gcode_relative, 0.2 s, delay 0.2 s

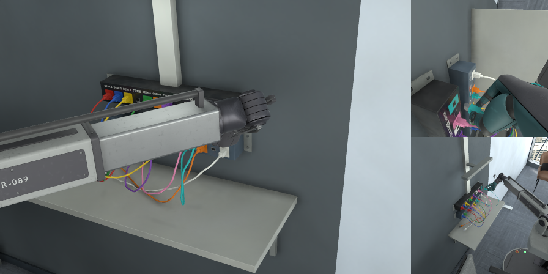R 762 -242 267, 54 84 -1, -1 0 -100, 0, tips 18 38 122, 16 61 122, 7 32 69, -8 29 64, -17 31 56. Base. Camera -254 -810 820, 76 45 -46, 49 -87 -5

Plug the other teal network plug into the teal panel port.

G91 G1 X0.1 Y-0.1 Z0.4
M100 (thumb) -2.2 -7.9 4.9
M100 (index) -2.0 8.2 3.5
